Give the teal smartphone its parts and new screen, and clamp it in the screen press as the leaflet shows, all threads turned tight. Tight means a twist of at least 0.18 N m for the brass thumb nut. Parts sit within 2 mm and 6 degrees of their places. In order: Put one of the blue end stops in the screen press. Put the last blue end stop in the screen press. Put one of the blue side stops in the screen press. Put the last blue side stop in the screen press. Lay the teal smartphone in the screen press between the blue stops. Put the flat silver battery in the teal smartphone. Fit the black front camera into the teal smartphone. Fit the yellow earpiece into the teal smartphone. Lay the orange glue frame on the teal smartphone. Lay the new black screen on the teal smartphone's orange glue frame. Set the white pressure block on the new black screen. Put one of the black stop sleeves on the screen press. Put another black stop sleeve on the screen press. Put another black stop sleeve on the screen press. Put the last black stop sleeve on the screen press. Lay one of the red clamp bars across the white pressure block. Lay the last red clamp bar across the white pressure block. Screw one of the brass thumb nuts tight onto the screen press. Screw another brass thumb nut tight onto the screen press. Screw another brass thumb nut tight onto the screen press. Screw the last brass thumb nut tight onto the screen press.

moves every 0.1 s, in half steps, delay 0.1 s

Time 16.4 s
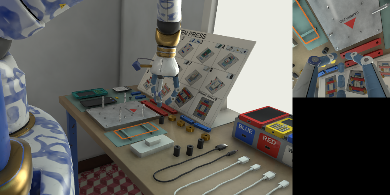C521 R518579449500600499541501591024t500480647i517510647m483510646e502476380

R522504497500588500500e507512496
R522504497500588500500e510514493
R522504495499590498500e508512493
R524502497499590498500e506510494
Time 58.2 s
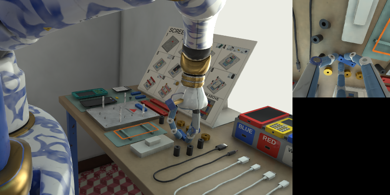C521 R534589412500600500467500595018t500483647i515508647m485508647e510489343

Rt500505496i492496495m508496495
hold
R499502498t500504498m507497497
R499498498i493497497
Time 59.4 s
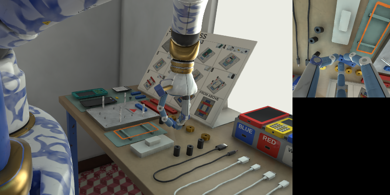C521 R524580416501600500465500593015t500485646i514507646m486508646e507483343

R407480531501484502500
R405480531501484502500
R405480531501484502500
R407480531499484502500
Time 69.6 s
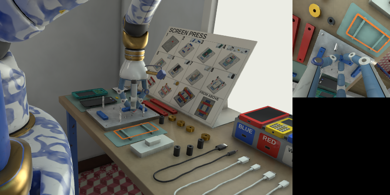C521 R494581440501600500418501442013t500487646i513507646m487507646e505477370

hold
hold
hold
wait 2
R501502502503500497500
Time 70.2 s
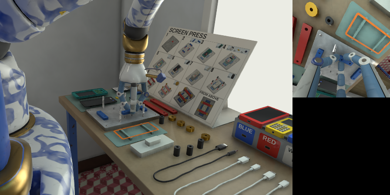C521 R494583440501600500418500442013t500487646i513507646m487507646e505478371

R501504502506500492500
R500506500506500492500
R500510500501500498500
R501514502495500506500i495498498
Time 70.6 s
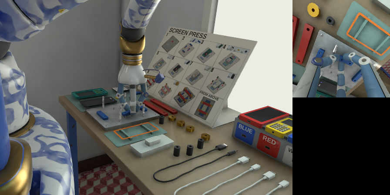C521 R494584440505600503419506442013t500487646i513507646m487507646e505477371

R502512501493500511500
R502506499
R500502500
hold
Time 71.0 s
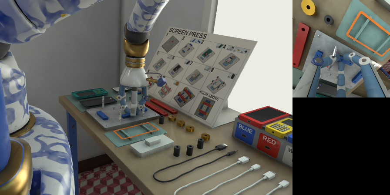C521 R494586440500600500419500442013t500487646i513507646m487507646e506480372

hold
Rt500503499i496498498m504498498
Rt500501499i499499499m501499499
Rt500499500i501500500m499500500
Rt500499500i501501500m499501500
Rt500498500i502501500m498501500
Rt500497500i502501500m498501500
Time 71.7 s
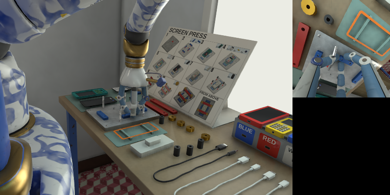C521 R494586440500600500419500442016t500486646i515508646m486508646e506480372

Rt500496500i502502500m498501500
Ri501501500
R500496500t500498500i501501500m499501500
R500480500
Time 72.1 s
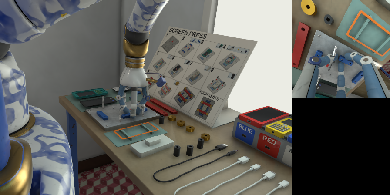C521 R494586440500600500419500442021t500482646i516509646m484509646e506480372

R501462504t500499500
R501450518
R501446537
R501464566500498500500
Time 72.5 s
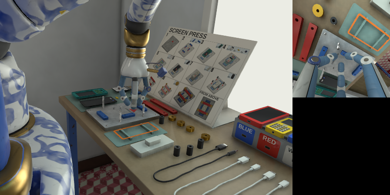C521 R495578443500600500418500442023t500481646i517510646m483509646e505477371

R503486593
R504502610500498500500
R503508612500496500500
R502510610502496499500
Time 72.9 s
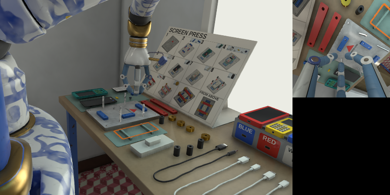C521 R496575463500600499419499441023t500480646i517510646m483509646e503482385

R502512610501496498500
R505512611
R502514610503498497500
R502522596504498499500
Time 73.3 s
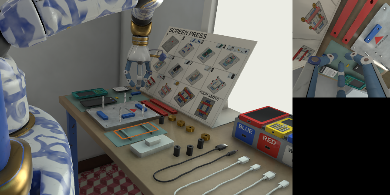C521 R496577487500600499421499439023t500480646i517510646m483509646e497494406

R502530575
R503534543501498498500
R501530516
R501518504
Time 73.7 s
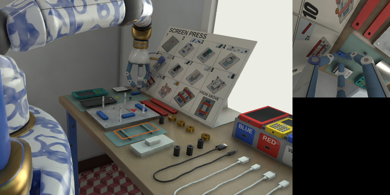C521 R497583500501600499422500438023t500480646i517510646m483509646e486506420

hold
hold
hold
hold
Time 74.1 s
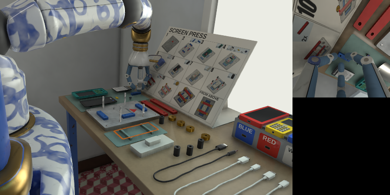C521 R497585500502600500422501438023t500480646i517510646m483509646e486507421

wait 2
R500510500
R499520498500502500500
R499522498
R500516500
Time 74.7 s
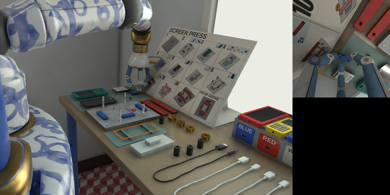C521 R497587500502600500422501438023t500480646i517510646m483509646e486508421

R500510500
hold
Rm499501501
Ri500501501
Rt500502501i499500501m501500501
Rt500504501i497498501m503498501
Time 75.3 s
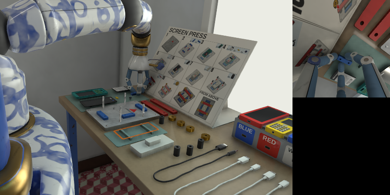C521 R497589500501600500421501438023t500481646i517509646m483509646e486509421

Rt500505500i496498500m504498500
Rt500506500i495498500m505498500
Rt500506500i495498500m505498500
Rt500502499i497499499m503499499
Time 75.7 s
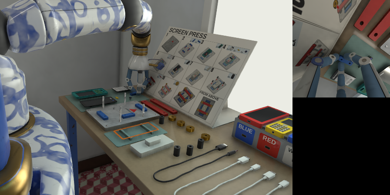C521 R497589500501600500421501438015t500486647i514508647m486508647e486509421

Rt500504497i493496496m507496496
Rt500505496
hold
R500502500
R500500500t500504498
R500498500
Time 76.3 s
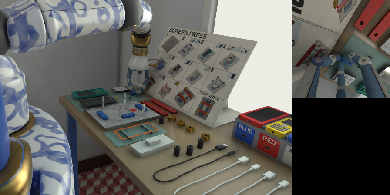C521 R497589500501600500421501438013t500487646i513507646m487507646e486509421

R500492500
R500480500
R500470494
R493462471
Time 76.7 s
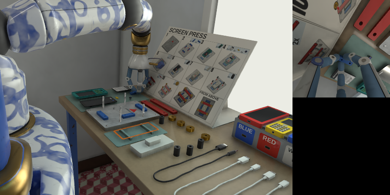C521 R497587500502600500421501438013t500487646i513507646m487507646e487508421

R483458445
R479462425500502500500
R476470413500504500500e539430428
R475474411
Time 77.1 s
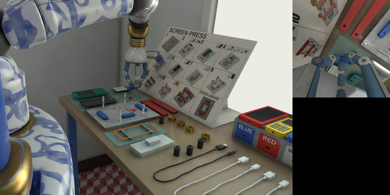C521 R494579490502600501421502439013t500487646i513507646m487507646e494497410

R474474410498504501500
R474476410
R473480412499502502500
R475496420499502502500
